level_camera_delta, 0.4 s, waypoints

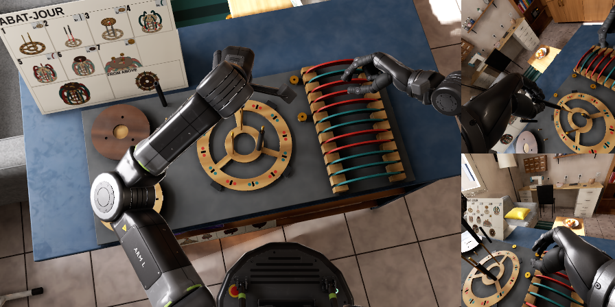R 269 929 425, -69 71 -10, -24 -10 96, 14, tips 15 32 124, 24 61 126, 6 61 125, -10 40 66, -21 39 60. L 16 845 386, 0 100 0, -14 0 -99, 5, tips 15 -37 124, 24 -56 125, 6 -58 125, -10 -43 56, -22 -42 51. Base. Camera 1165, -1 96 27, 100 1 0

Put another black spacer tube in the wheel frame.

R500500500500500500499t500500500i500500500m500500500r500500500l500500500 L503524498500500500495t499493498i499503499m500505497r500500500l501500500 B500500500
